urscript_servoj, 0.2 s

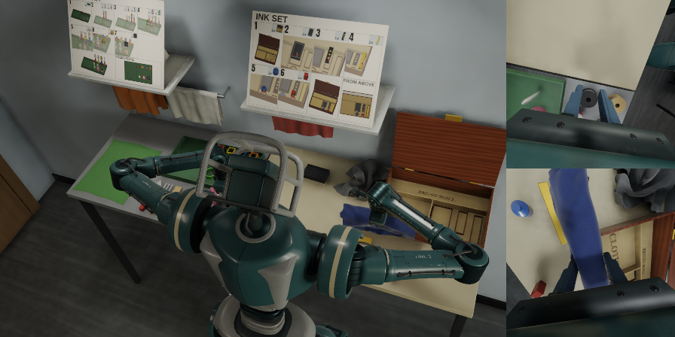R joints 61 65 -72 130 60 -83 -25, 395 -240 117, 29 0 -96, 96 -1 29, 47. L joints 81 75 -97 124 84 -72 -41, 349 277 96, 0 -15 -99, -100 0 -1, 29. Torso joints 430. Base. Camera -568 -419 1512, 56 36 -75, 39 -91 -15
servoj([1.0566, 1.1283, -1.2588, 2.2764, 1.0415, -1.4553, -0.4358]) # right
rq_move(145) # right
servoj([1.4143, 1.3060, -1.6979, 2.1729, 1.4705, -1.2494, -0.7110]) # left
rq_move(188) # left
set_torso([0.430])
set_base([0.000, 0.000, 0.0000])

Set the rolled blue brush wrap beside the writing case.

servoj([1.0140, 1.3119, -1.2396, 2.2859, 1.0425, -1.3160, -0.5557]) # right
rq_move(151) # right
servoj([1.4146, 1.3057, -1.6981, 2.1736, 1.4695, -1.2503, -0.7099]) # left
set_base([0.000, 0.000, 0.0001])
